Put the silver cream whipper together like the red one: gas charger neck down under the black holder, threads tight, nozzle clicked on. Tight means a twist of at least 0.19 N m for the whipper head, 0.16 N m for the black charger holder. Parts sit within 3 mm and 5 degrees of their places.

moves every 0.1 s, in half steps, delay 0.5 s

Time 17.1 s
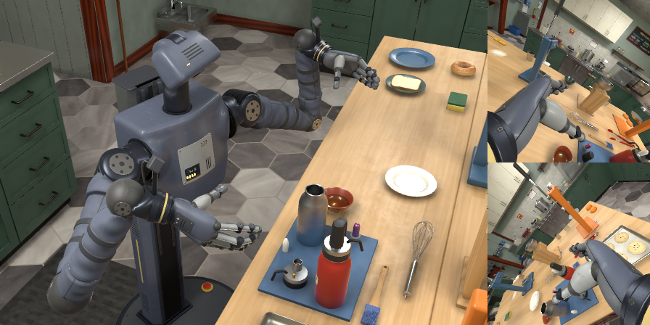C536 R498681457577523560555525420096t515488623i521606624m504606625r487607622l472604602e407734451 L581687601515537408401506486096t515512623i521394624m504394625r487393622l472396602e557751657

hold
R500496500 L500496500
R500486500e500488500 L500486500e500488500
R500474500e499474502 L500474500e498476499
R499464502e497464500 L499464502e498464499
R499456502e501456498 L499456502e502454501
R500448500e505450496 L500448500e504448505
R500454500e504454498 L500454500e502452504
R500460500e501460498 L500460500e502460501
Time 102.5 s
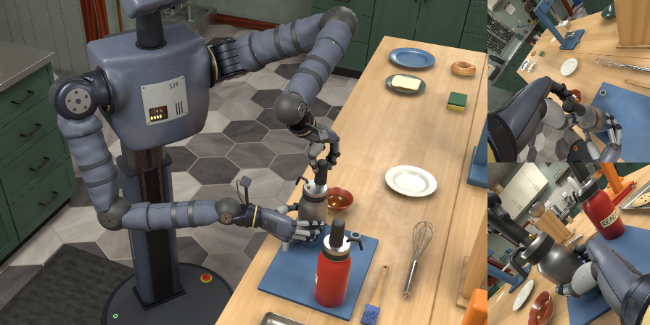C536 R546748529585518549550499413072t515506625i520596627m504591625r488591622l472592608e412752538 L550708531501600500417501444022t515472624i524435625m506435625r490460559l479460554e559637588

L497500505498584499500e517506546
L497500505497594500500i498510497r499499499
L497498505500598500500
L498498503500600500500e525538586
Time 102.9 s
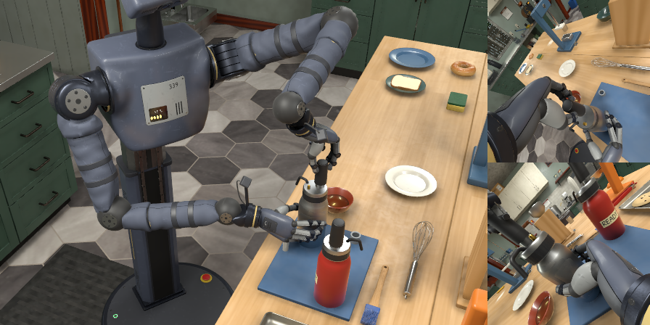C536 R546748529585518549550499413072t515506625i520596627m504591625r488591622l472592608e412752538 L550708531500600501413501451022t515472624i524435625m506435625r490459557l479459552e559637589

L496500502500600500500e527562590
L495500504498600499500
L497500505498600499500
L498500503500594500500
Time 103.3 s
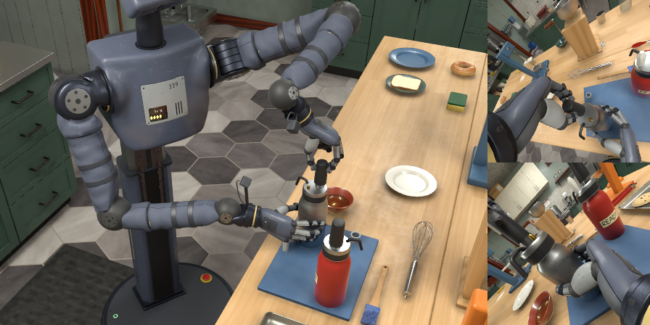C536 R546748529585518549550499413072t515506625i520596627m504591625r488591622l472592608e412752538 L550708531500600500402500522022t515472624i524435625m505435625r490458556l478458551e565641606

L496500502500586500500
L496500502500582500500t500482495
L496500499500582500500
L494500498500582500500
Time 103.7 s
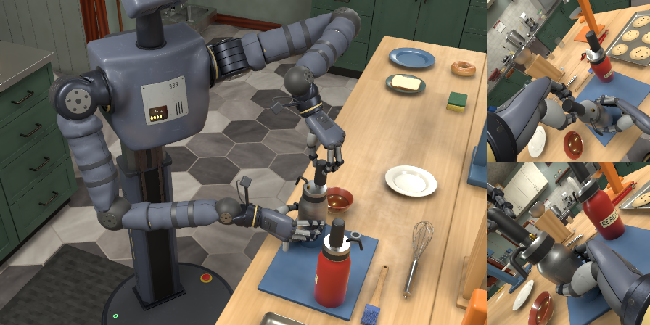C536 R546748529585518549550499413072t515506625i520596627m504591625r488591622l472592608e412752538 L550708531500600500445501584022t515472624i524435625m505435625r490457556l478458551e569655628

L494498498498582499500e510512465
L494500498498584499500
L492500497500590500500
L492500497500596500500
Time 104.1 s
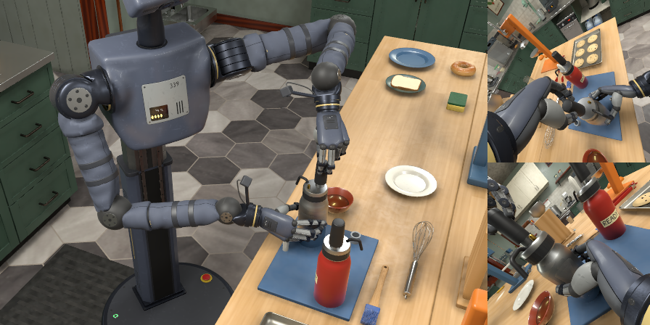C536 R546748530585518549550499413072t515506625i520596627m504591625r488591622l472592608e412751537 L551708532500600500506500600022t514472624i524435625m505435625r490457556l478458551e569662635

L492500497500600500500
L492500497500602500500
L491500499500602500500
L493500500500602497500
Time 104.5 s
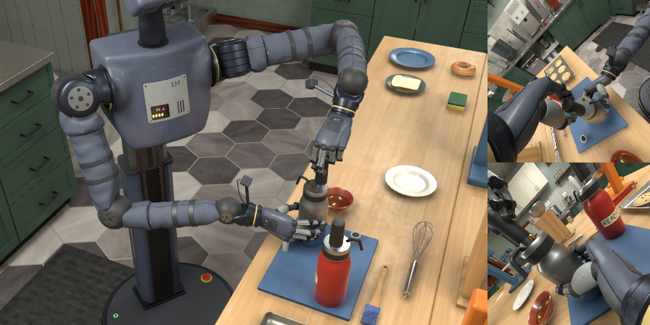C536 R546748530585518549550499413072t515506625i520596627m504591625r488591622l472592608e412751537 L551708532499600500565501576022t514472624i524435625m505435625r490457556l478458551e571663627

L494500501500600497500e485488406
L495500504501600498500
L497500508501602498500e477490418
L500502510500602497500e473474427
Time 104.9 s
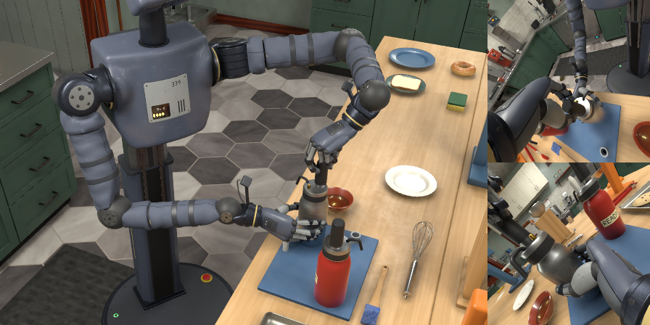C536 R546748530585518549550499413072t515506625i520596627m504591625r488590622l472592608e411751536 L550708531498600499600502510022t514472624i524435625m505435625r490457556l478458551e572663608

L502502514500600497500e466448434
Rt501536494i501491501m501487499r499496500 L501500513500600497500t502483495i498509497e460434442
L499500509501584496500t501492498i499504499m500503499e465448453
L497500505502562497500t499500500i500499500m500499500e475472466
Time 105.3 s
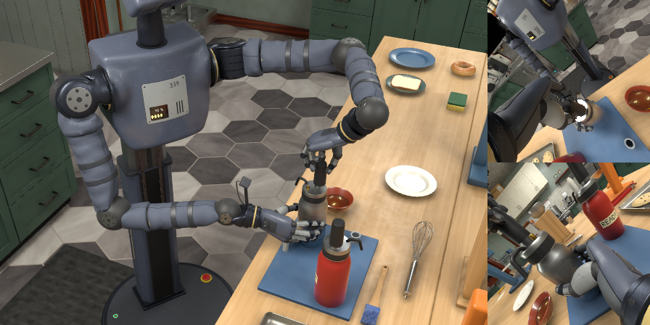C536 R545748528586517549550499413072t516506625i520596627m504591625r488590622l472592608e412751537 L549708529498600500578501438022t514472624i524435625m505435625r490457556l478458551e568661591

L498500503501536498500t499502500i500499500m500498500
L499500504500514497500t499503500i500497500m500497500
Lt499504500i500497500m500496500
Lt500505500i500494500m500495500r500502502l500501501
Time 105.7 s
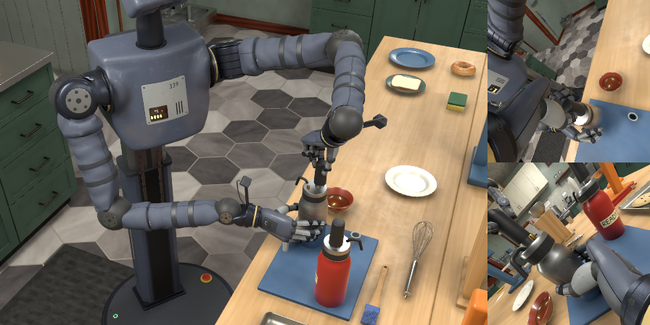C536 R546748529586518549550499413072t515506625i521596627m504591625r487591622l472592608e412751538 L550708531498600500525500403022t515472624i524435625m505435625r490457556l478458551e564651585

L496500502m501496500r500502506l500501503
Li500497500m501497500r500500505l500501503
L496500502500494500500r500500504l501501506
L498500503500480500500
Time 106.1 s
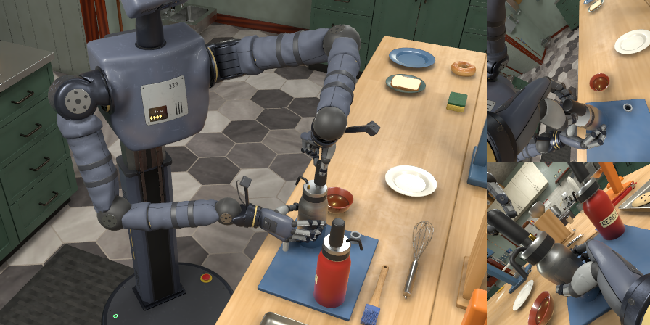C536 R546748529585518549550499413072t515506625i521596627m504591625r487591622l472592608e412751538 L550708531499600500502500400028t514475624i524432625m505432625r490457556l478458551e561647583

L499502504500460500500r500500502l501501504e496508485
L498502503500432500500r500500502
L498500503498408499500r500500502e509514509
L497500505500396500500r500500502l500500501
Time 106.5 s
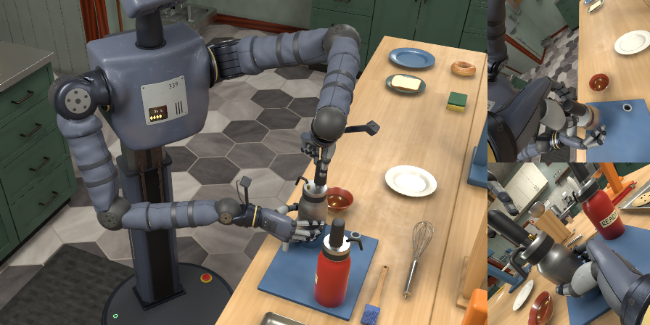C536 R546748529585518549550499413072t515506625i521596627m504591625r487591622l472592608e412751538 L550708531500600500503500400037t514479624i524427626m506427625r490459561l478460554e561647583

L498500506500392500500r500500502e518514537
L498502506500390500500e524526553
L498500503498390499500r500501501
L498500503498390499500e521534574
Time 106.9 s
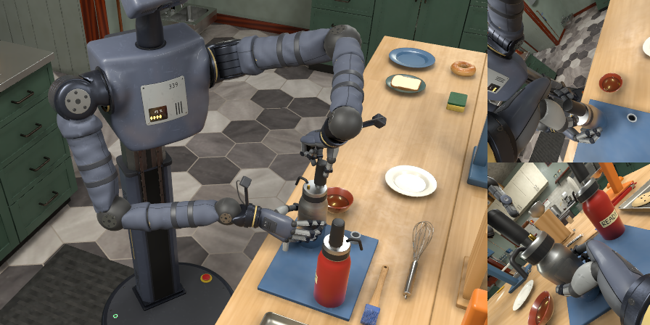C536 R546748529585518549550499413072t515506625i521596627m504591625r487591622l472592608e412752538 L550708531500600500551500414038t514479624i524427626m506427625r490459564l479461559e563648586

L497498505500390500500
L497500505500390500500
L497500505498392499500e497504574
L495498504498400499500
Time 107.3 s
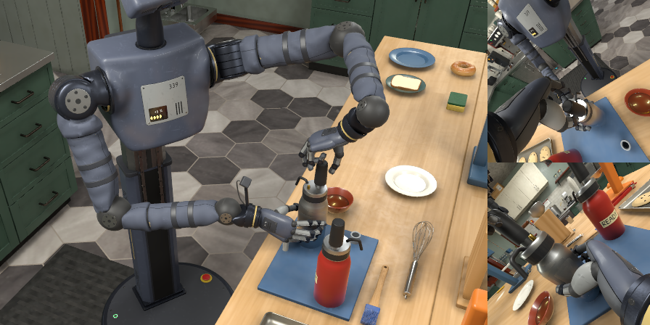C536 R546748529585518549550499413072t515506625i521596627m504591625r487591622l472592608e412751538 L550709531500600501595500470038t514479624i524427626m506427625r490459565l478461560e567651597

L495498504498406499500
L496500502498414499500
L496500502500420500500
L495500504500422500500e500496497
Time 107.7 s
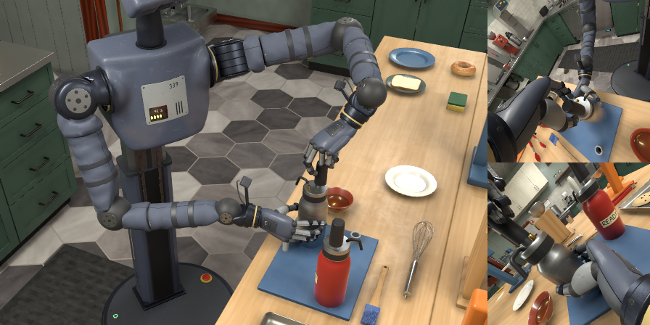C536 R546748529585518549550499413072t515506625i521596627m504591625r487591622l472592608e412751538 L551709531500600501586500551038t514479624i524427626m506427625r490460566l478461560e571657619

L493500503500422500500e505506482
L496500502500422500500e509504467
L496500502500420500500
L496500502500414500500
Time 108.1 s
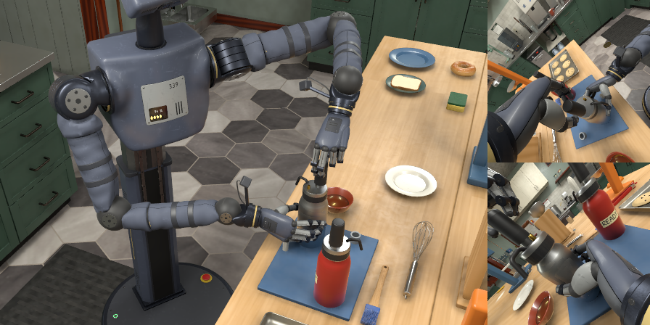C536 R546748529585518549550499413072t515506625i521596627m504591625r487591622l472592608e412752537 L551708531500600500533500594038t514479624i524427626m506427625r490460566l478461560e569658634

L497500500500406500500
L496500499501398498500e499438390
Rt503536494i499491501m500487498r501496500 L496500499501392498500
L496500499501390498500e480446369
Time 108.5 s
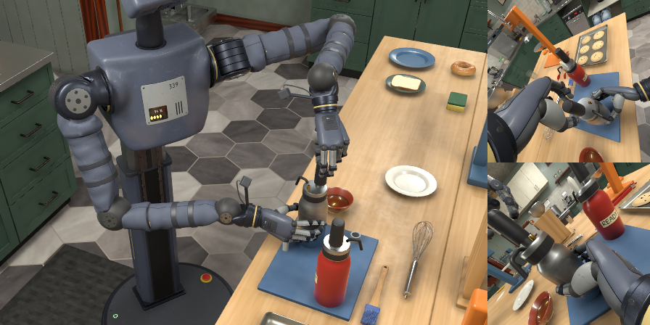C536 R546748529585518549550499413072t515506625i521596627m504591625r487591622l472592608e412752538 L550708531500600500474499597038t514479624i524427626m506427625r490460566l478461560e569661635

L496502502502388501500t501497500i500503500m500502500
L495502504502392501500t501495500i500506500m500505500e471474389
L495502504502398501500e462464405
L498500503503420500500t500496500i500506500m500505500
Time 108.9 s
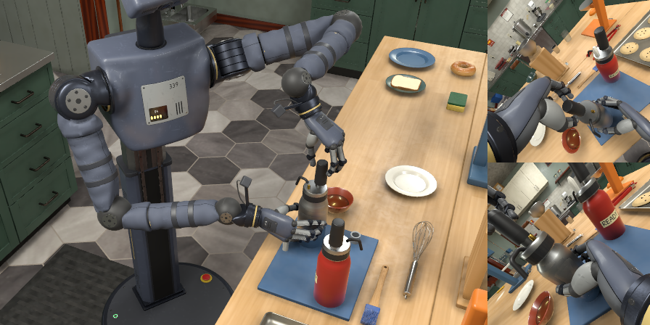C536 R546748529585518549550499413072t515506625i521596627m504591625r487591622l472592608e412752538 L551708531500600500411500545038t514479624i524427626m506427625r490460566l478461560e569649614

L496498502501446498500t500496500i500506500m500505500
L496500502500472500500t500501500i500506500m500505500
L498502503t500499500i499502500m500501500
Lt501491498i499504498m500504498r500500499l500500499
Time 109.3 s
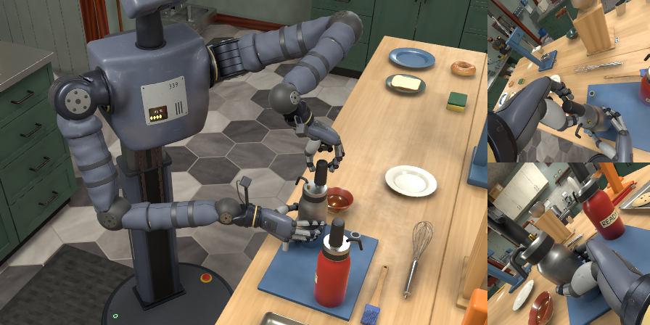C536 R546748529585518549550499413072t515506625i520596627m504591625r488591622l472592608e412752538 L550709531500600500406499466029t515475624i524432626m506431625r490460566l478461560e563641593

L495502504500500500500t502482495i499507497m500506497r500500497l501500497
Lt502479494i499509497m499509497
Lt502479493i498511497m499510496r500500497
L496500502500512500500t503469488i497516495m499515494r500500497l501500498
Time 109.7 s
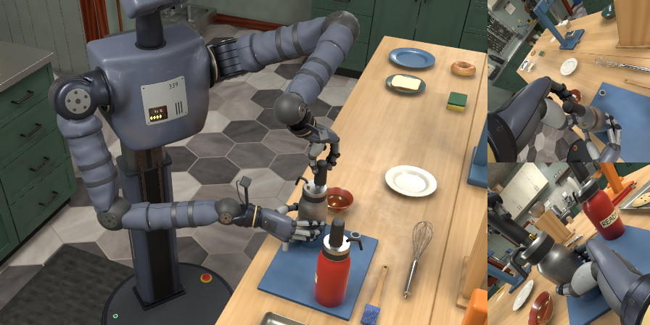C536 R546748529585518549550499413072t515506625i520596627m504591625r488591622l472592608e412751538 L551708531500600500417500444025t515476625i524436626m506434626r490460566l478461560e561640588

L496500502500528500500t503468487i497517494m500516493l500500498
L497500505500554500500t503467487i497519494m500517493r500500497l500500498e506500519
L497500505500578500500t503467486i497518493r500499497l500500498
L497500505500592500500l500499498
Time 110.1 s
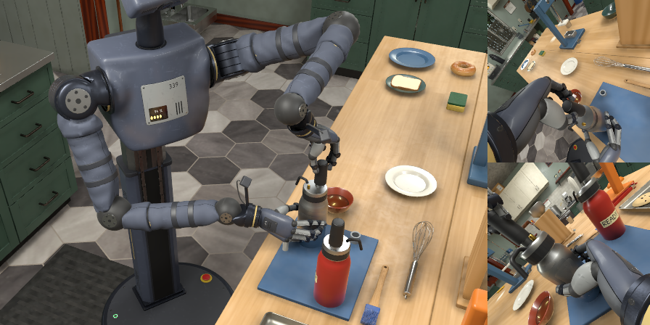C536 R546748529585518549550499413072t515506625i520596627m504591625r488591622l472592608e412751538 L550708531500600500418500443022t515472624i524436625m506435625r490460563l479461557e561640588

L498500503500596500500e524522571
L498500503499598502500r500499498l500499498
L498500503499600502500e519542587
L498500503498600499500
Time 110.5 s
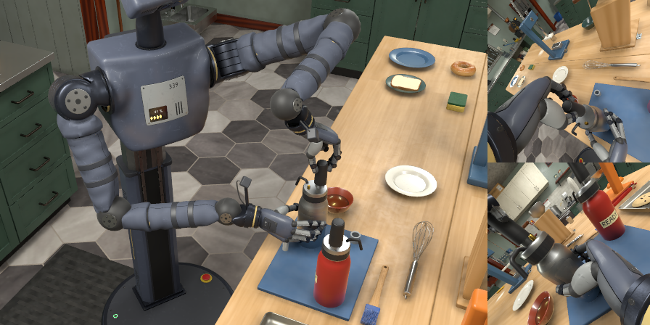C536 R546748529585518549550499413072t515506625i520596627m504591625r488591622l472592608e412752538 L550708531500600500404500471021t515472624i524437626m507435625r490460560l479461555e562640592

L497500505498598499500r500499499l500499499
L498500503498594499500
L498500503499590502500e499532546
L498500503499586502500r499499499
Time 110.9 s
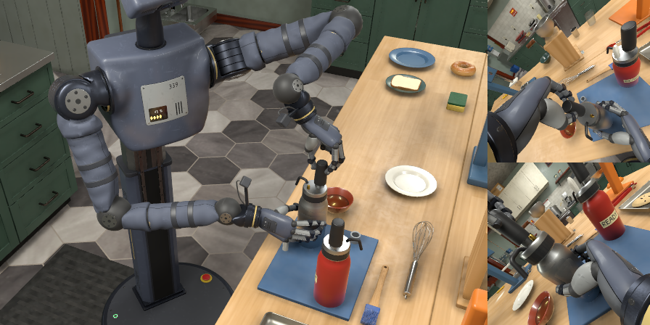C536 R546748529585518549550499413072t515506625i520596627m504591625r488591622l472592608e412752538 L550709531499600501414499551021t515472624i523437625m507435625r490459557l478459552e568647615

L499500502497582500500
L499500502499582502500
L498500503500582500500e510510465
L497500500500582500500e515518452
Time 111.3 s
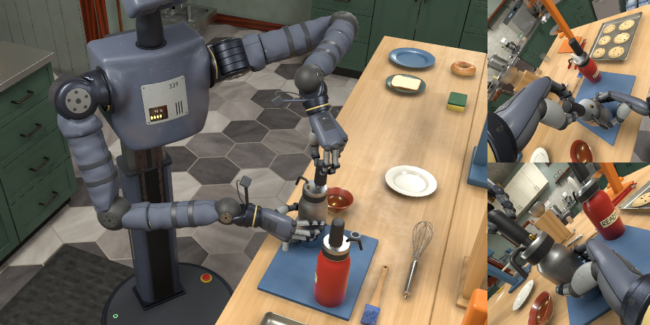C536 R546748529585518549550499413072t515506625i520596627m504591625r488591622l472592608e412752538 L550709531500600501462499592021t515472624i523437625m507435625r490458556l478458551e569657630

L496502502500586500500
L496502502500594500500
L496500502500598500500
L494502501500598500500
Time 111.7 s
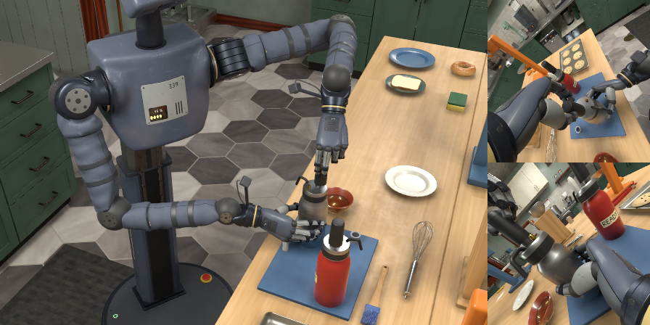C536 R546748529585518549550499413072t515506625i520596627m504591625r488591622l472592608e412752538 L550709531500600501524499597021t515472624i523437625m507435625r490457556l478458551e569662636

L494502501500582500500
L496500502500560500500e498492420
L498500503500536500500
hold
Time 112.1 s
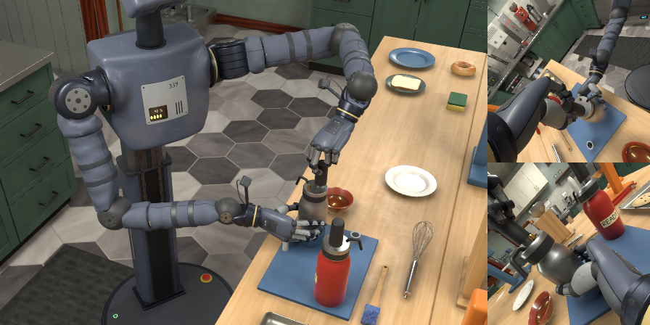C536 R546748529585518549550499413072t515506625i520596627m504591625r488591622l472592608e412751538 L550709531500600500580500561021t515472624i523437625m507435625r490457556l478458551e571664626

hold
Rt501537495i501491502r500496500
hold
L494500501500506500500
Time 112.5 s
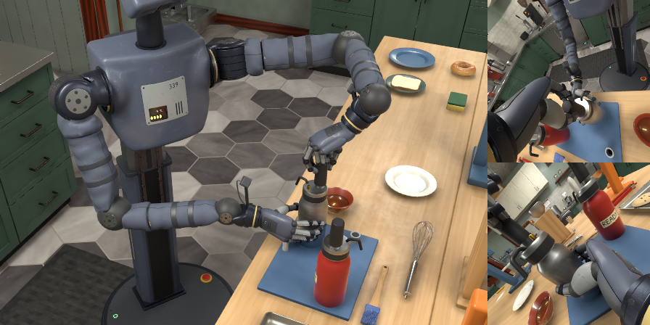C536 R546748529585518549550499413072t515506625i520596627m504591625r488590622l472592608e412752538 L550709531499600500599501510021t515472624i523437625m507435625r490457556l478458551e572663611

L494500501500524500500
L496502502501540498500
L496502502501546498500t502467486i498517494
L494500501500546500500e489494439
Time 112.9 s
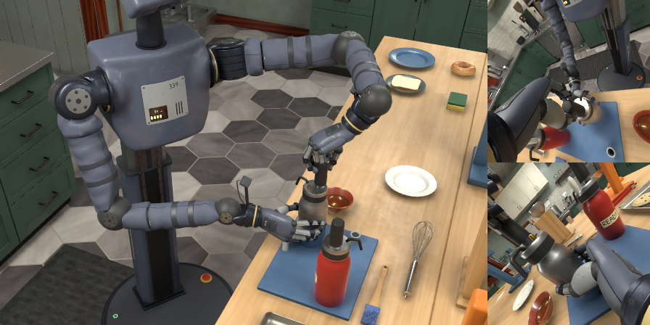C536 R546748529585518549550499413072t515506625i521595627m504591625r488591622l472592608e412752538 L550709531499600500600501507021t515472624i523437625m507435625r490457556l478458551e572663610

L493500503500546500500
L495502504500548500500
L495502504500548500500
L496502502501546498500
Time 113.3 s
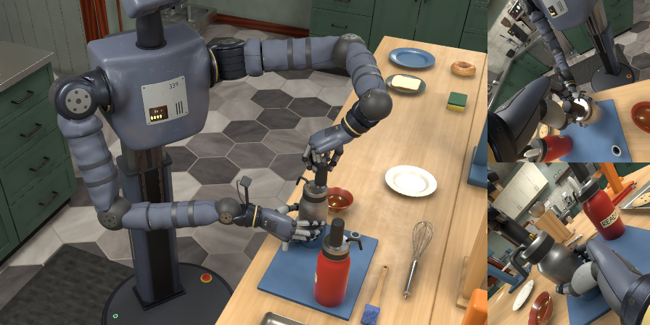C536 R546748529585518549550499413072t515507625i521595627m504592625r487591622l472592608e412752538 L550709531500600500599500486021t515472624i523437625m507435625r490457556l478458551e572663605

L496502502501546498500e484494447
L495502504500542500500t497467486e483486451
Rt502535494i500491501m500485499r500494500 L497500505500528500500
R496500502500500500500 L497500505500486500500t493467486m499513494
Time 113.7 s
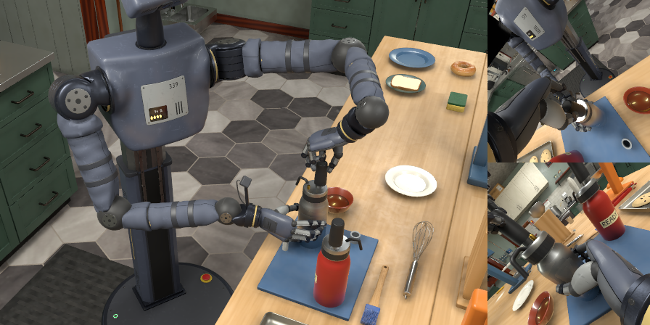C536 R546748529586518549550499413072t515507625i521595627m504592625r487592622l472592608e412752538 L550709531500600500585500448021t518472624i525437625m507436625r490457556l478458551e570662595

hold
hold
hold
hold
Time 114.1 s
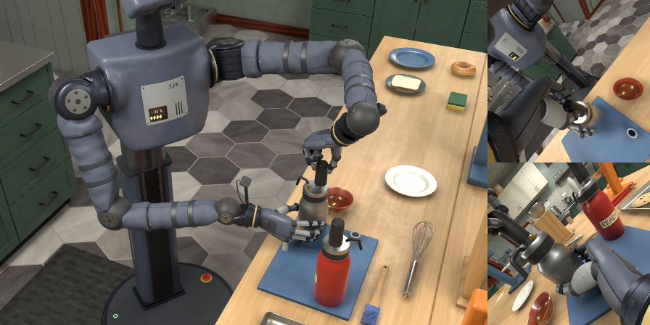C536 R546748529586518548549499413072t515507625i521596627m504592625r487592622l472592608e412752538 L550709531500600500568500427020t522472624i524437625m506437625r490457556l478458551e568660590

L494502501500512500500
L496502502500524500500t495467486i497515494m500515493
L497502505501528498500e485486465
L495502504501528498500e483474466
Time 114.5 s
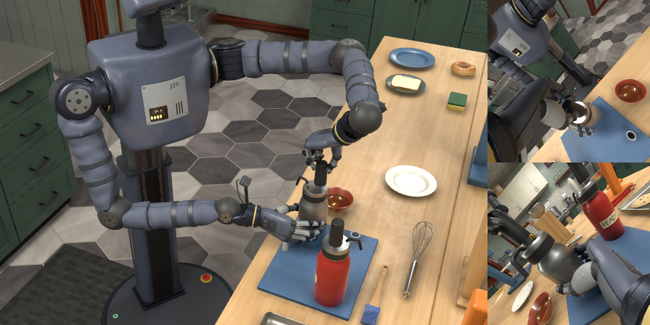C536 R546748529586518548549498413071t515508625i521595627m504593625r487592622l472592608e412752539 L550709531500600500574500433020t518472624i524437625m505436625r490457556l478458551e568660591

R498500503 L493502503500528500500e483478466
L495502504500528500500e483480466
L497502505500528500500t493467486e483480466
L498502503500526500500
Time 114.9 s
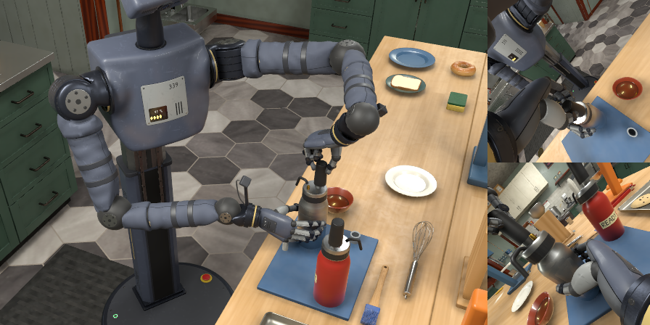C536 R546748529586518548549498413071t515508625i521595627m504593625r487592622l472592608e412752539 L550709531500600500565500424020t518471624i524437625m504437625r490457556l478458551e567659589

L496502502500520500500
L495500504500514500500
L495500504500512500500t491467486i498518494
L497502505500512500500
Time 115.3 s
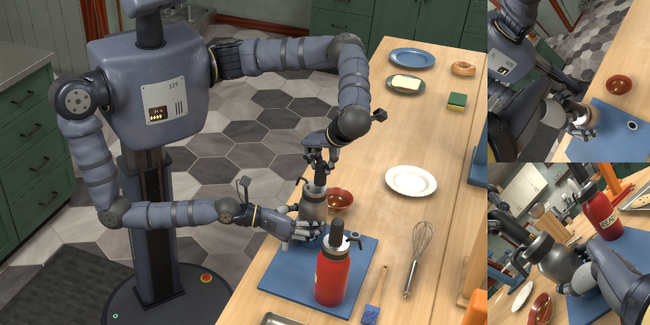C536 R546748529586518547549498413071t514508625i521595627m504593625r487592622l472592608e412752539 L550709531500600500549500413020t519471624i524436625m504437625r490457556l478458551e565653587

L497502505500512500500e488496475
Rt503533494i499491501m501483498 L497500505500512500500
L497500505501518498500e487494474
R497500500500500500500 L498500503500500500500t490468486
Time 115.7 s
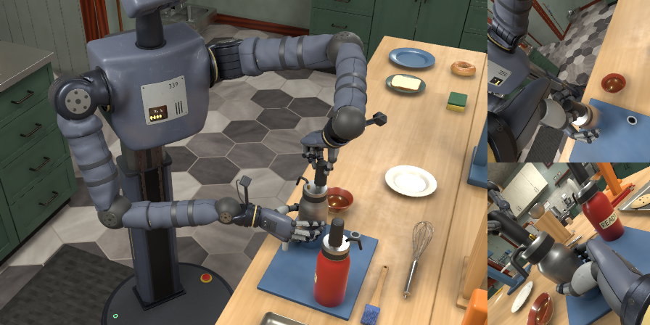C536 R546748529586518547548498413071t514508625i521595627m504593625r487592622l472592608e412752539 L550709531500600500540500408020t518471624i524436625m504438625r490457556l478458551e565653585

hold
R498500503 L497500505
hold
Lt490468486m502513494
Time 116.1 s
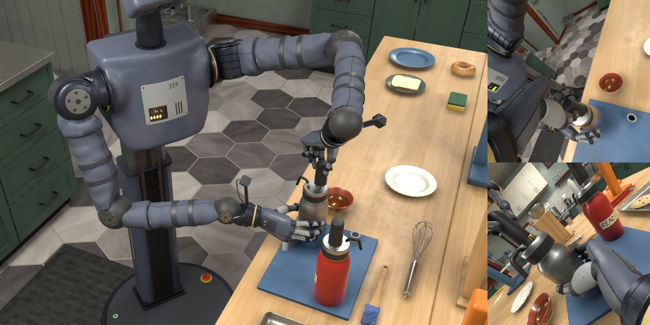C536 R546748529586518547548498412071t515508625i521594627m504593625r487592622l472592608e412752540 L550709531500600500531500405020t518471624i525436626m504438624r490457556l478458551e563651584

hold
L497502505500510500500
L497502505500520500500
L497502505500526500500e487494474
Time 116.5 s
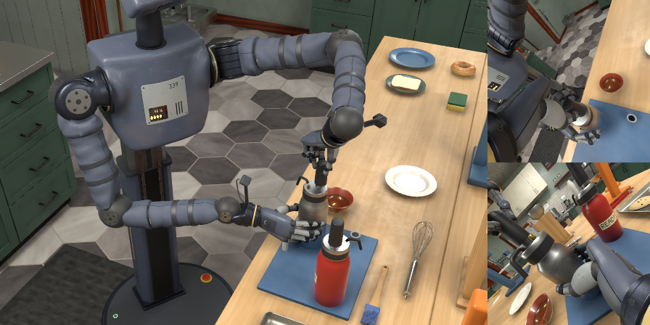C536 R546748528587518546547497412071t515507625i521594627m504592625r487592621l472592608e412752541 L550709531499600500535500406020t517471624i525436626m504438625r490457556l478458551e564651585

L498502503500526497500m500511494
L496498502500518497500t516480492i496517494m499508496
Rt498531495i500490502m501483499r501493500 Lt516488497i498509497m498509497
Lt515487496i498509497m498510496
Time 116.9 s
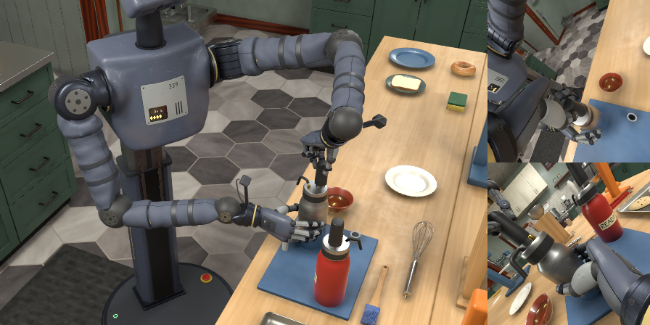C536 R546748528587518546547497412071t515508625i521594627m504593625r487592621l472592608e413752541 L550709531499600500529501404018t511470623i526436626m506439625r490457556l478458551e563651584

Lm499512495
Rt496531495 Lt512485494i497510496m499514494
L497500500t511491497i498507497m499512495e491498481
Rt494531495i501489502r501493500 L495494504t510495500i499506499m498511496e490494483
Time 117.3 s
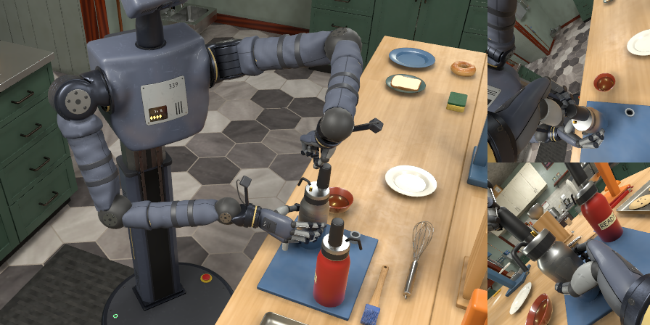C536 R546748528587518546548498412070t519509625i520596627m504593625r487592622l472592608e413752540 L550709531500600501517501401000t503450616i523449622m507443622r490457556l478458551e563649583

L492484504t510498500i500503499m499510496e489490485
Rt493532495 L491472506t508499501i500502500m499509496e486480485
L494468505t506499501e483474486
L495472504t505500501i500502500m500508497e483478483
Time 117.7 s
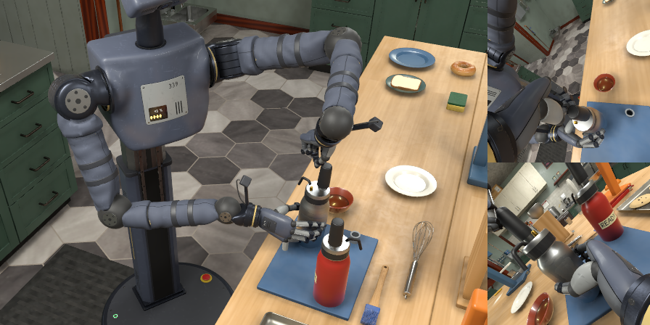C536 R546748529586518547548499412071t519509625i519597627m503593625r487591621l472592608e412752540 L550708531500600501516501401000t506449617i522450623m507442624r490457556l478458551e562649583

L495484504t504512505i502494502m501501500r500500502l501501502e485488482
L496494502t504507505m501505500r501502510l501503509
Lm500506499
Lt502500502
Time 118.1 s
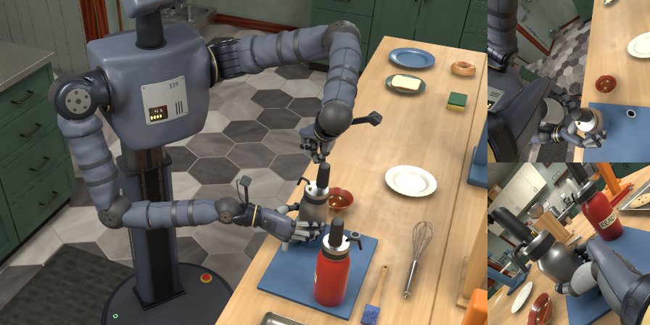C536 R546748529586518547548499412071t517508625i520596627m503592625r487591621l472592608e412752540 L549704532500600501517501401000t511450619i522452623m506443625r490457556l478458551e561645584

Rt499534494i501492501m501485498 Lt501497499i499503500l500500501
R496500502500500500500t499519499i501496501m501492500r500496500 L497496505t501498499i499502500m500500499
Rt500502500i500499500m500499500r500499500 L495488504497498500500t500507500i500494501m500493500
Rt500498500i500501500m500501500r500501500l500501500 L493478507491494506500t500517500i502484501m500484500e497494500
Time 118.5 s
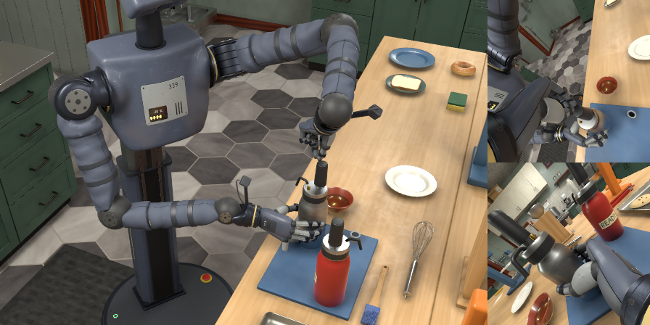C536 R546748529586518547548499412071t514507625i520595627m504592625r487591621l472592608e412752539 L549701532500600501517501401000t514458624i524447625m507446626r490459562l479461556e559640585

Rt500498500i500501500m500502500r500503500l500503499 L488474516481486516500t500520500i500481500m500481500e509496526
Rt500498500i500502499m500504500r500504500l500504498 L484476523474478526500e520508548
Rt500491500i500504499m500507500r500509500l500507497 L480480525469472534500
R495500504t501486499i501506498m500509500r500509500l500508496 L472494519466472537500
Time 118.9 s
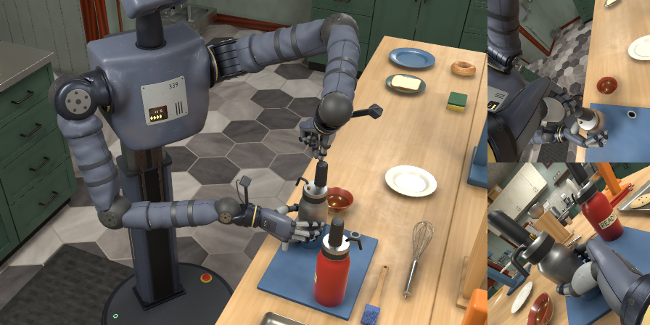C536 R546748528586518547548499412072t514507625i520596627m504593625r487592621l472592608e412752539 L549700532500600500517500401000t515458624i523447625m506447625r491459566l479461559e559640585

R486498495t501489499i501509497r500507500 L463516511470476535500
R472496485t501495499 L456544496480486525500
R455492473500498500500 L453574479493498507500
R443490462i500504499l499502499 L454594465507510490500
